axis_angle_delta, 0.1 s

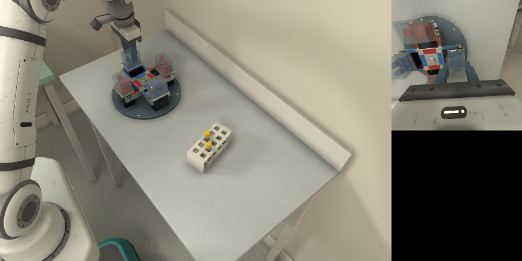R 510 424 124, 0 0 -100, -10 100 0, 39. Base. Camera 230 -432 818, 33 52 -79, 85 -53 1

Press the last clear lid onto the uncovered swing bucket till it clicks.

position: -0.1 0.0 -0.6; gripper: 3.0
base: 0.0 0.0 0.0
